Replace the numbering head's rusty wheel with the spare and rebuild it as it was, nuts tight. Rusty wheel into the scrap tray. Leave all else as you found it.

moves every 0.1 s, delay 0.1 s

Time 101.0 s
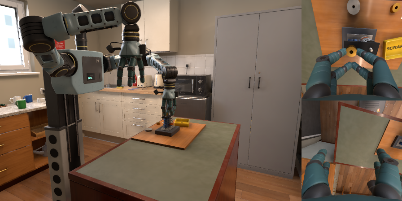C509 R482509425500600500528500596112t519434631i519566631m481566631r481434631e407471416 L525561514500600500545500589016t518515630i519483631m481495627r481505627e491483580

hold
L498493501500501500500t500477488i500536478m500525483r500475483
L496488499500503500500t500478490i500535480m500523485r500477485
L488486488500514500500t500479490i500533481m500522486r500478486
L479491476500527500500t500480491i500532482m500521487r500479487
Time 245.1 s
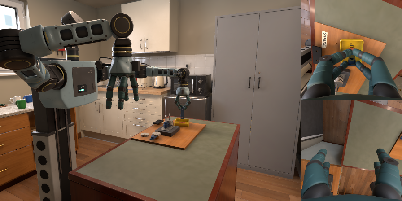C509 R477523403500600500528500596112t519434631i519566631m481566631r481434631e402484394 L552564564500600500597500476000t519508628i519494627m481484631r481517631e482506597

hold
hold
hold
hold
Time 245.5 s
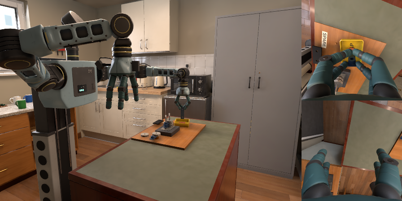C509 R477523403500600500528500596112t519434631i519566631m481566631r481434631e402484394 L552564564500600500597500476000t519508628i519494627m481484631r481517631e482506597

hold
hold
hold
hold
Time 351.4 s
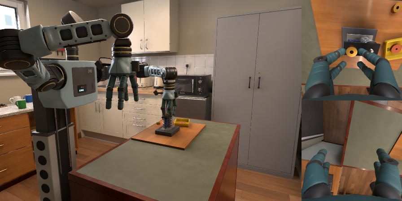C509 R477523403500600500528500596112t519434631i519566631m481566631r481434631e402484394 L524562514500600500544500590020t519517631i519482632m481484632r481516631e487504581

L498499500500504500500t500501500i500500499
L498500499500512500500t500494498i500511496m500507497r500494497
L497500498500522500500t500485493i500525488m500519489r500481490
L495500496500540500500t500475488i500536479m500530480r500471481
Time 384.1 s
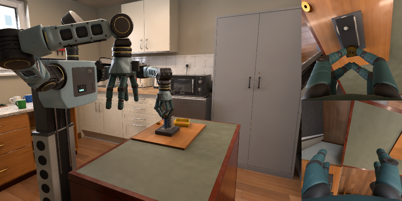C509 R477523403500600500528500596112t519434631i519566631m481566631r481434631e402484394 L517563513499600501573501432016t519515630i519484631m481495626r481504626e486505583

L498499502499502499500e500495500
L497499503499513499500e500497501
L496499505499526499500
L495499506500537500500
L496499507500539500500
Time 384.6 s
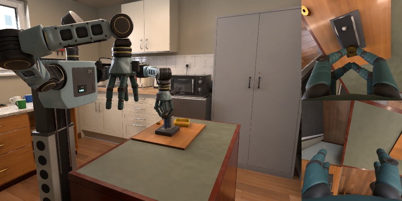C509 R477523403500600500528500596112t519434631i519566631m481566631r481434631e402484394 L517563513500600500564500423016t520515630i519484631m481495626r481504626e486504584

L497499506500528500500
L498499504500515500500
hold
hold
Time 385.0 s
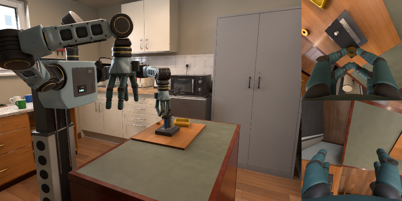C509 R477523403500600500528500596112t519434631i519566631m481566631r481434631e402484394 L516563515499600500534501406016t520515630i519484631m481495626r481504626e486505585

hold
L498499503499510499500
L498499505499520499500
L498499506499527500500
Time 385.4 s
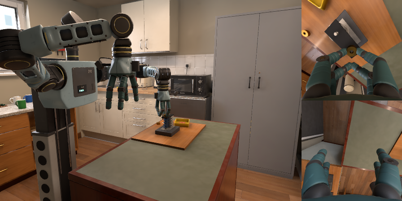C509 R477523403500600500528500596112t519434631i519566631m481566631r481434631e402484394 L516563515499600501531501405016t520515630i519484631m481495626r481504626e486505585

L499499506500528500500
L499499505500520500500
hold
hold
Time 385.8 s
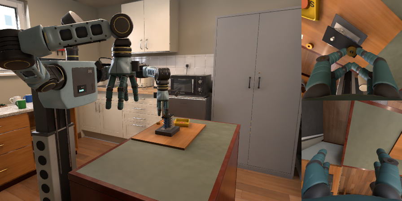C509 R477523403500600500528500596112t519434631i519566631m481566631r481434631e402484394 L515563516500600501500501400016t520515630i519484631m481495626r481504626e485505587

hold
hold
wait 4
Lt498462473i500550447
hold
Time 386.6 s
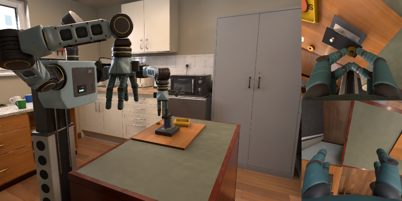C509 R477523403500600500528500596112t519434631i519566631m481566631r481434631e402484394 L515563516500600501499501400016t520515630i519484631m481495626r481504626e485505587

hold
hold
hold
hold
hold
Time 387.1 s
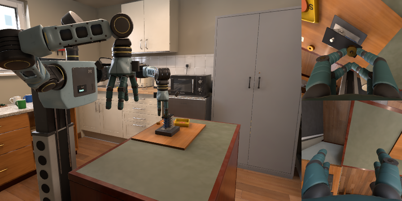C509 R477523403500600500528500596112t519434631i519566631m481566631r481434631e402484394 L515563516500600501499501400016t520516630i519484631m481495626r481504626e485505587

hold
L499499503500510500500
L499499504500519500500
L500499506499526500500
L500499506499527500500
L500499505499520500500
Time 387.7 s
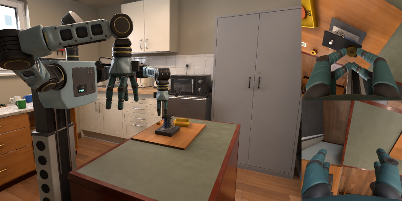C509 R477523403500600500528500596112t519434631i519566631m481566631r481434631e402484394 L516563517499600501483501401016t520515630i519484631m481495626r481504626e485505587

hold
hold
hold
hold
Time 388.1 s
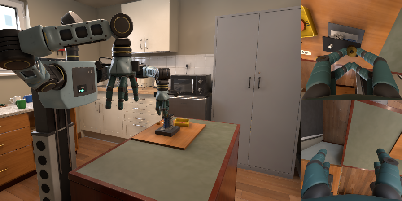C509 R477523403500600500528500596112t519434631i519566631m481566631r481434631e402484394 L516563518499600500467500406016t520516630i519484630m481495626r481504626e485506588

hold
hold
L500499503500510499500
L500499504500517499500
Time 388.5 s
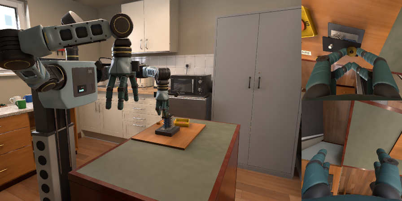C509 R477523403500600500528500596112t519434631i519566631m481566631r481434631e402484394 L516563518499600500467500406016t520516630i519484630m481495626r481504626e485506588

L500499504500517500500t498462474i501550446
hold
hold
hold
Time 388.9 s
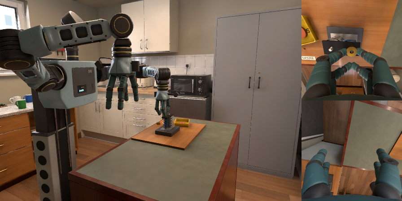C509 R477523403500600500528500596112t519434631i519566631m481566631r481434631e402484394 L516563518500600501453501412016t520516630i519484630m481495626r481504626e485506588

hold
hold
hold
hold
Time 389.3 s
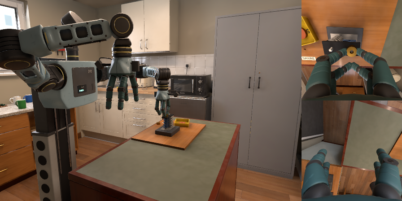C509 R477523403500600500528500596112t519434631i519566631m481566631r481434631e402484394 L516563518500600501453501412016t519516630i519484630m481495626r481504626e485506588

hold
hold
hold
hold
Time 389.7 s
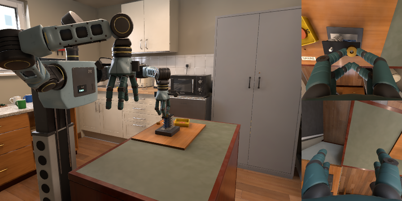C509 R477523403500600500528500596112t519434631i519566631m481566631r481434631e402484394 L516563518500600501453501412016t519516630i519484630m481495626r481504626e485506588

hold
Lt499463477i501549450m500537464r500463463
L499498501t499480492i501531482m500521486r500478486
L499497501t500501500i500499500m500499500r500501500
L499490501t500502500i500497500m500498500r500502500
L499482502499500499500t500504499i500496500m500496500r500504500
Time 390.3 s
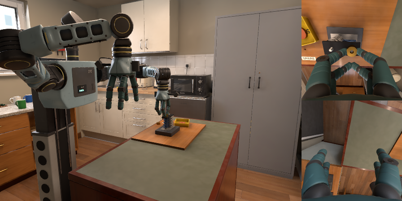C509 R477523403500600500528500596112t519434631i519566631m481566631r481434631e402484394 L516563519500600501453501412017t519517631i519483631m481495626r481505627e485506588

L498470506499494499500t500511500i500489500m500486502r500515502e498484504
L497464513500485500500i500489500m500482503r500518503e496483509
L497476526500468500500m500483504r500517504
L496497539500452501500t499503500i500496500m500488503r500512502
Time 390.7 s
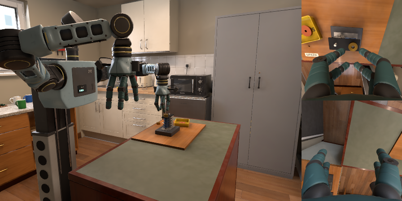C509 R477523403500600500528500596112t519434631i519566631m481566631r481434631e402484394 L516553521500600500461500408038t519527631i519473631m481481629r481519629e484501592

L495517548500440500500m500493502
L494528551500435500500m500496501r500504501
L493533552500433500500
L493535551500433501500m500498500
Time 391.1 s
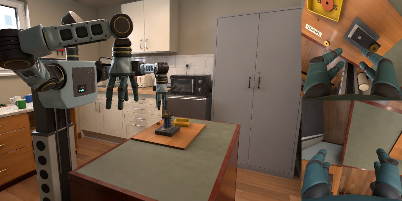C509 R477523403500600500528500596112t519434631i519566631m481566631r481434631e402484394 L514558536500600500528500404042t518529631i519471631m481472631r481528631e477504606

L493535551500433501500r500501500e475511534
L493535551501434501500e475508531
L493536551501434500500
L494536548501437500500
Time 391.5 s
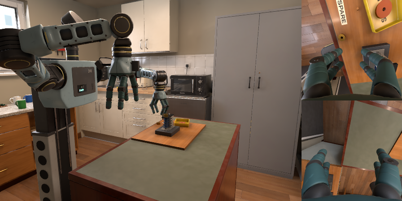C509 R477523403500600500528500596112t519434631i519566631m481566631r481434631e402484394 L513569551500600499583500444042t518529631i519471631m481471631r481529631e471507615

L495534538500450500500
L496529525500467500500
L498519513500483500500
L498510505
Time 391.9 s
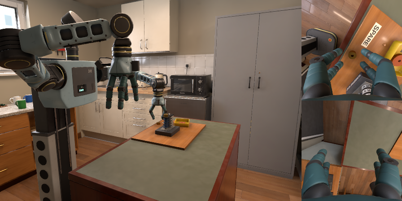C509 R477523403500600500528500596112t519434631i519566631m481566631r481434631e402484394 L511581566500600499600500505042t518529631i519471631m481471631r481529631e463510623

hold
hold
L499499500500500500500
hold
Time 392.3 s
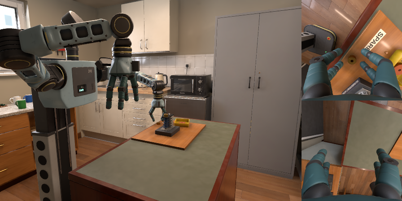C509 R477523403500600500528500596112t519434631i519566631m481566631r481434631e402484394 L511583566500600500600500509042t518529631i519471631m481471631r481529631e462510623

hold
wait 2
L499505500t500495500i500505500m500505500r500495500
L500510501
L500513501
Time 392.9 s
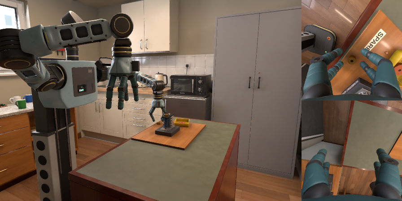C509 R477523403500600500528500596112t519434631i519566631m481566631r481434631e402484394 L511584566500600499600501509039t518527631i519472631m481472631r481528631e463511623

L500511500t500495500i500505500m500505500r500495500
Lt500496500i500505500m500505500r500495500
Lt500496500m500505500r500495500
Lt500496500i500505500m500505500r500495500
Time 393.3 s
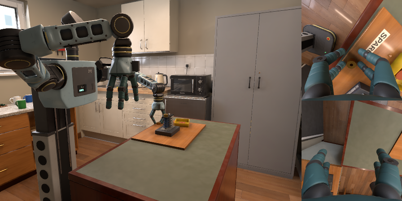C509 R477523403500600500528500596112t519434631i519566631m481566631r481434631e402484394 L512587566499600500600501509027t518521631i519478631m481478631r481522631e463512622

Lt500496500i500505500m500505500r500495500
Lt500496500m500505500r500495500
Lt500496500i500505500m500500501r500498500
Lt500496500i500505500m500499500r500501500
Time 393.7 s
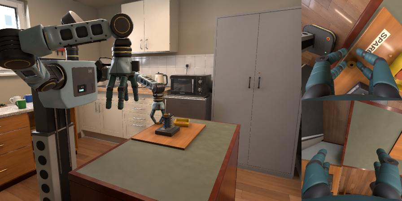C509 R477523403500600500528500596112t519434631i519566631m481566631r481434631e402484394 L512587566500600499600501509018t518517631i519483631m481481631r481518631e463512622

Lt500496500
Lt500496500i500505500
Lt500496500i500505500
Lt500496500
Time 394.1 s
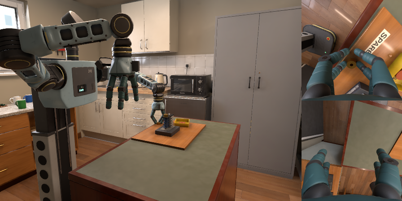C509 R477523403500600500528500596112t519434631i519566631m481566631r481434631e402484394 L512587566500600499600501509008t518512631i519488631m481480631r481519631e463512622

Lt500496500i500505500
Lt500496500i500505500
L499500500t500496500i500505500
Lt500499499i500503499m500504499r500496499
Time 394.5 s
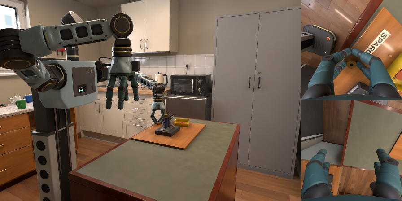C509 R477523403500600500528500596112t519434631i519566631m481566631r481434631e402484394 L512587566500600499600501509000t518507631i519493631m481481631r481519631e463512622

Lt500493496i500511494m500514495r500486495
Lt500497500i500502500m500505500r500495500
L499499501t500498500i500504499m500503499r500497499
L499494501t500497500i500505499m500504499r500496499
L499487498500497500500t500497498i500506497
L502476488500486500500
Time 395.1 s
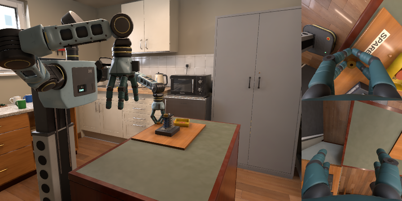C509 R477523403500600500528500596112t519434631i519566631m481566631r481434631e402484394 L512587566500600499600500509000t518507631i519494632m481482631r481518631e463512622

L506466476500473500500
L509458463501459500500e524489479
L511454454500450500500t500498499i500505498
L512452450500444500500
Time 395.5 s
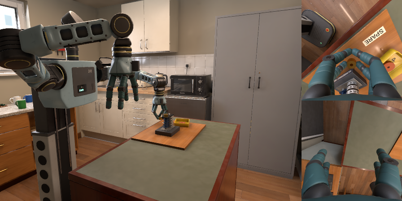C509 R477523403500600500528500596112t519434631i519566631m481566631r481434631e402484394 L514575558500600500591500541000t518507631i519494631m481482631r481518631e466510619

L512451449500442500500i500504498
L513450448500441500500
L512454449500442500500
L511468453500447500500
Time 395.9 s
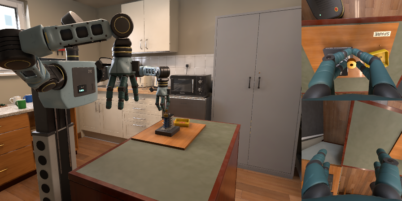C509 R477523403500600500528500596112t519434631i519566631m481566631r481434631e402484394 L518559540500600500546500589000t518507631i519494631m481482631r481518631e476505607

L509487460499454499500e517490463
L506508473499469499500e511499475
L503520487499483499500
L500519497
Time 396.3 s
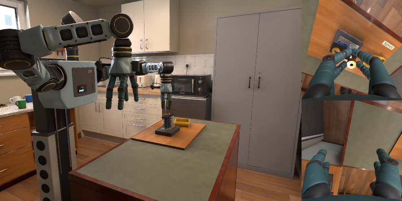C509 R477523403500600500528500596112t519434631i519566631m481566631r481434631e402484394 L521555527500600500498500600000t518507631i519494631m481482631r481518631e483501595

L499512501t500498499
hold
hold
L499500501500500500500
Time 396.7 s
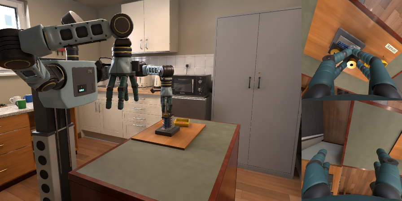C509 R477523403500600500528500596112t519434631i519566631m481566631r481434631e402484394 L522559527500600500495500600000t518507631i519494631m481482631r481518631e483503594

hold
L499499501
hold
Lt500498499
Li500503498
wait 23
L500500501t500500499i500502499
L500501501t500505500i500496500m500503499r500497499
L500502501t500510501i500489501m500502500r500499500
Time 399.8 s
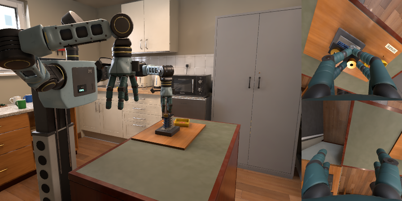C509 R477523403500600500528500596112t519434631i519566631m481566631r481434631e402484394 L522559527500600500495500600000t518508630i519494630m481482631r481518631e483503594

L499503500t500510501i500488501
L499504500
L499504501500501500500t500502500i500496500
L499503502500506500500r500497499
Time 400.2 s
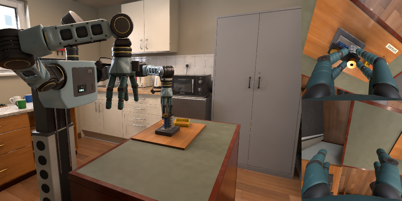C509 R477523403500600500528500596112t519434631i519566631m481566631r481434631e402484394 L522561527500600500495500600019t518518631i519483631m481482632r481519632e483504593

L499501503500512500500m500503499
L499500505500523500500
L500500506500534500500r500497499
L502500508500550500500r500496499
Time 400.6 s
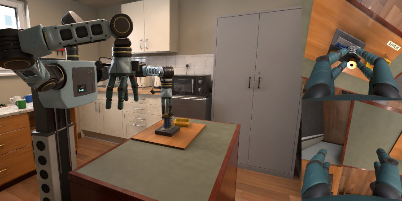C509 R477523403500600500528500596112t519434631i519566631m481566631r481434631e402484394 L522561527500600500507500600019t518517631i519483631m481482632r481518631e483504594

L504500510500562500500m500504499
L506500510500570500500
L508500509500573500500r500495499
L509500506500574500500e501498497
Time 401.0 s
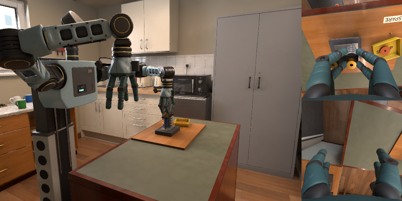C509 R477523403500600500528500596112t519434631i519566631m481566631r481434631e402484394 L523561530500600500574500567019t518517631i519483631m481482632r481518631e483505596

L510500504500575500500m500505498
L511500501500575500500
L511499499500575499500m500506498r500495498
L510499497499574499500
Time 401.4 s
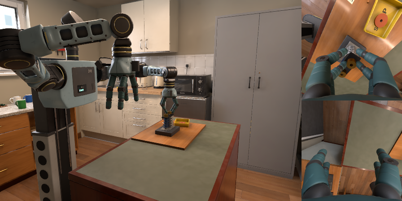C509 R477523403500600500528500596112t519434631i519566631m481566631r481434631e402484394 L527561532499600500600501497019t518517631i519483631m481482631r481518631e483505594

L509499495499574499500
L507500492500574500500m500507498
L505500491500575500500
L503500490500575500500m500508498
